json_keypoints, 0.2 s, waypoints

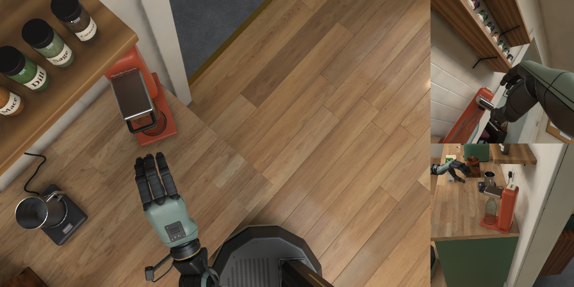R 392 -517 325, 28 -86 -42, 13 -40 91, 70, tips 19 12 148, 27 100 150, 5 101 149, -16 101 145. Camera 256 -465 1064, -1 -15 -99, -100 4 1
{"arm": {"points": [358.9, -413.9, 375.9, 386.6, -499.3, 284.5, 398.2, -535.4, 365.8], "thumb": [19.4, 11.9, 148.3], "index": [27.2, 100.4, 150.0], "middle": [5.2, 100.9, 149.5], "ring": [-16.4, 101.2, 145.5]}}

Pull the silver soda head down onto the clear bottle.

{"done": true}
